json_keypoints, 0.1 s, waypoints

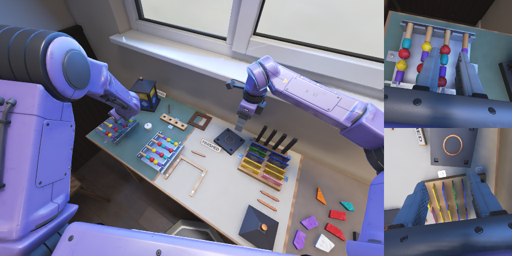R 521 -140 182, -1 0 -100, 91 -42 -1, 60. L 565 428 102, 31 65 -69, 90 -43 0, 26. Base. Head 7 52. Camera 125 9 626, 61 8 -79, 12 -99 0
{"right": {"points": [521.3, -140.4, 301.9, 484.5, -123.1, 182.2, 556.8, -157.1, 181.7]}, "left": {"points": [528.1, 349.5, 185.0, 586.1, 417.9, 102.0, 544.5, 437.5, 101.8]}, "base": [0.0, 0.0, 0.000], "head": [0.123, 0.908]}

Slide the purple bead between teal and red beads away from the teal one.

{"right": {"points": [520.4, -139.4, 302.3, 484.9, -122.0, 182.2, 557.2, -155.9, 182.4]}, "left": {"points": [529.2, 349.0, 268.1, 601.5, 410.7, 184.7, 528.8, 444.2, 184.8]}, "base": [0.8, 0.0, 0.000], "head": [0.137, 0.905]}
